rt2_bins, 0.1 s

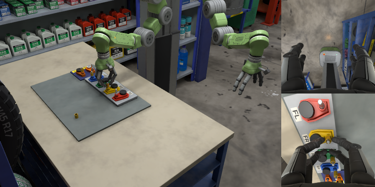R 180 -534 77, 0 1 -100, -3 -100 -1, 18, tips 18 -16 146, 18 18 146, -18 9 144, -18 -10 144. L 601 57 76, 0 0 -100, 0 -100 0, 126, tips 18 74 147, 18 -74 147, -18 -74 147, -18 74 147. Base. Camera 1335 -1005 826, -72 42 -55, 51 86 -1

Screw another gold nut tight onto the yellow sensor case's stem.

0 129 125 128 128 128 172 202 128 128 128 128 127 128 128 129 128 128 126 128 128 128 128 128 128 128 0 128 128 128 128 128 128 128 128 128 128 128 128 128 128 128
